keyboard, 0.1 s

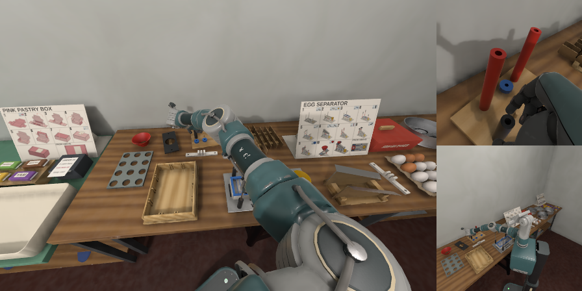R -140 557 678, -15 94 32, 86 -3 51, 22, tips 15 21 125, 15 73 126, 6 43 74, -10 40 66, -21 39 60. Base. Head -35 45. Camera 625, 0 71 70, 100 0 0

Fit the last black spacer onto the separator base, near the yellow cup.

> x9
